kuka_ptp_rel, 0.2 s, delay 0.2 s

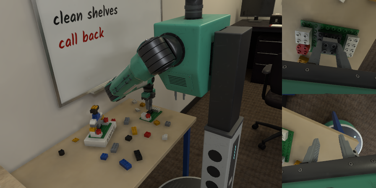R joints 61 73 -114 129 -135 58 -56, 296 -340 108, -1 1 -100, -80 -60 0, 44. L joints 53 -7 -93 71 54 -81 86, 452 -182 72, 0 0 -100, 6 -100 0, 31. Torso joints 774. Base. Camera -375 888 817, 58 -69 -43, -79 -62 -6

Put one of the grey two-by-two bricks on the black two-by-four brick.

R: PTP_REL {A1 0.01, A2 0.03, A3 0.00, A4 -0.02, A5 0.03, A6 -0.04, A7 -0.05}
L: PTP_REL {A1 -0.06, A2 -0.09, A3 -0.02, A4 -0.11, A5 -0.04, A6 0.02, A7 0.01}
L: GRIP(0.0)
